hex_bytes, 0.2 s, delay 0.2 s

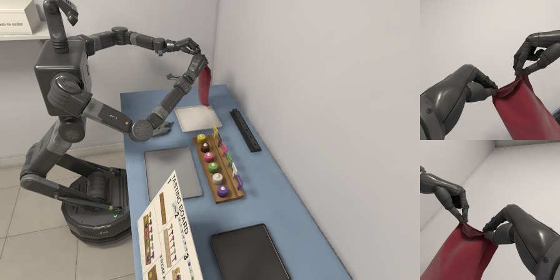R 9 627 1349, 47 30 83, 15 -96 26, 0, tips 14 40 125, 24 48 125, 7 51 126, -10 43 56, -22 42 51. L -22 628 1442, 84 52 -13, -51 85 8, 0, tips 17 -45 125, 27 -52 126, 6 -50 127, -10 -43 56, -22 -42 51. Base. Camera 1770, 5 66 75, 100 -7 0

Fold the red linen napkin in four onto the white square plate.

7827D07718FB82C7EBFFF8008008008008008008008008008008008008008008008C57E283C77F808808FFF800800800800800800800800800800800800800800800800800800
